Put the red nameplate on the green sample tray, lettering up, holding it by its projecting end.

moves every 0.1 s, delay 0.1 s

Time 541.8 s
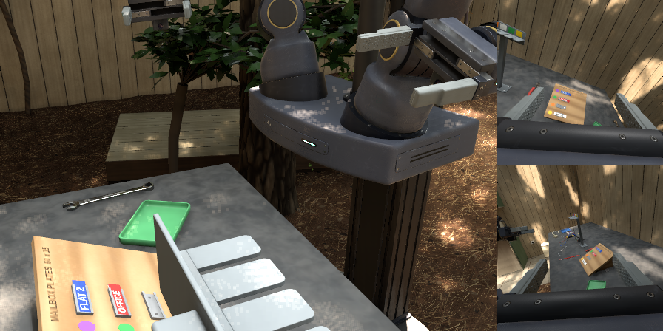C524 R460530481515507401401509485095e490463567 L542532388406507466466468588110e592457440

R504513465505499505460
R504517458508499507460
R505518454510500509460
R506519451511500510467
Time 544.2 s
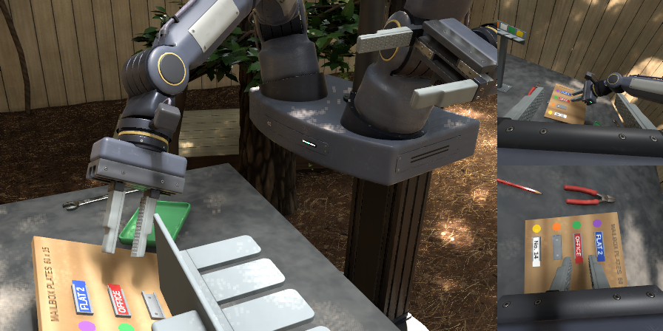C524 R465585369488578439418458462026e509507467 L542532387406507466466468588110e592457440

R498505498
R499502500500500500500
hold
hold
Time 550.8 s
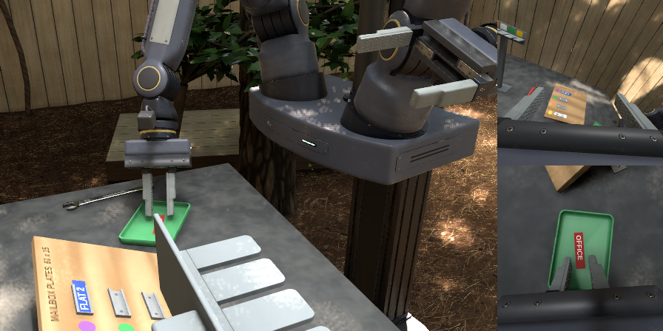C524 R464607431503588452400500493026e480486492 L542532387406507466466468588110e592457440

R501494501
R501487501
R500479503
R500474505
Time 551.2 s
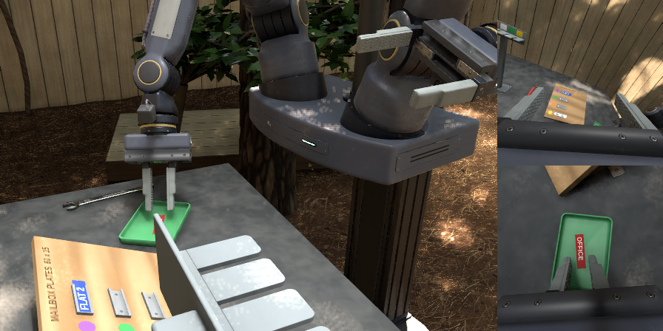C524 R465603431503588452400500493026e483484492 L542532387406507466466468588110e592457440

R499468509
R499466513
R499468513e521480513
R500474512
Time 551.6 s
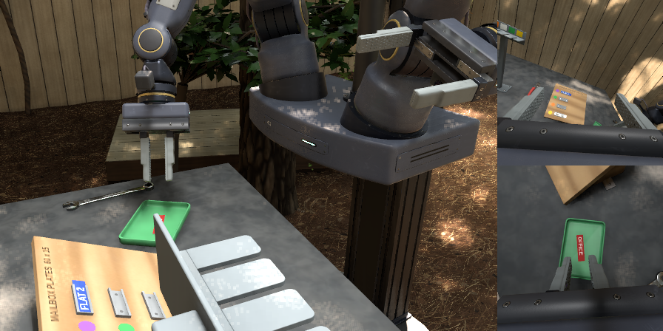C524 R464590435503588452400500493026e490475497 L542532387406507466466468588110e592457440

R500481509
R499488507
R500493504
hold
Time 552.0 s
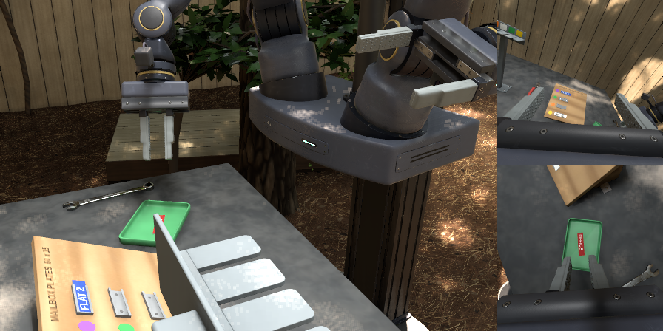C524 R464583438503588452400500493026e496470501 L542532387406507466466468588110e592457440

hold
hold
hold
hold
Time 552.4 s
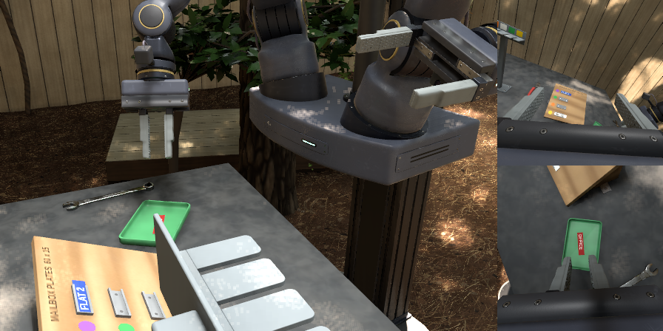C524 R464583438503588453400500493026e496470501 L542532387406507466466468588110e592457440

hold
hold
hold
hold
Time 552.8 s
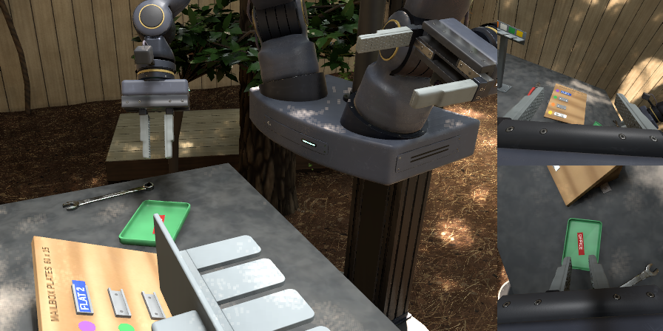C524 R464583438503588452400500493026e496470501 L542532387406507466466468588110e592457440

done
